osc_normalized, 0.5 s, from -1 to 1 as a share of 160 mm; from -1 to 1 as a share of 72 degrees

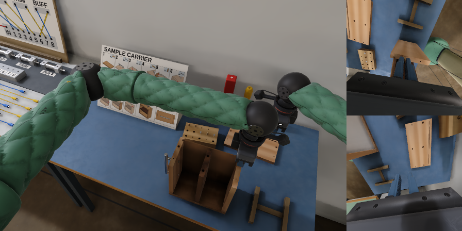R 792 -249 231, 0 -1 -100, 100 -1 0, 18. L 622 -173 251, 0 0 -100, -100 -3 0, 6. Base. Camera 180 -125 931, 60 24 -76, 38 -93 0

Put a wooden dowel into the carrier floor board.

[0.000, 0.000, 0.000, 0.000, 0.000, 0.000, 0.67, -0.006, 0.003, -0.066, -0.006, 0.002, 0.001, 1.00, 0.000, 0.000, 0.000]
